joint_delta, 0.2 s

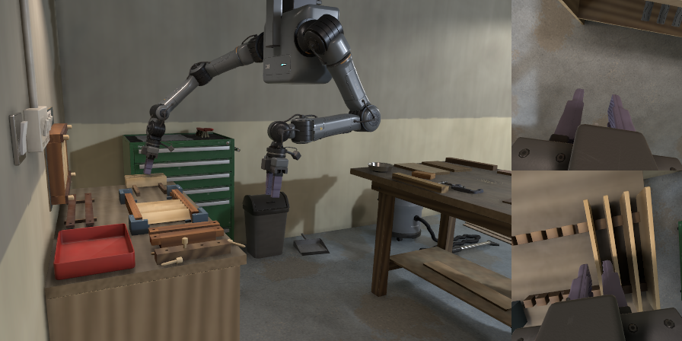R joints 64 53 -108 65 -35 -3 106, 523 -473 81, 24 0 -97, -1 -100 -1, 18. L joints -39 1 6 128 -22 -82 16, 227 260 126, 11 3 -99, -4 -100 -4, 35. Torso joints 631. Base. Camera 819 1388 458, -42 -89 -20, -91 42 2

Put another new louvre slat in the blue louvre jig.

R495495500493504499500500 L500499501500500500499500 B500500500
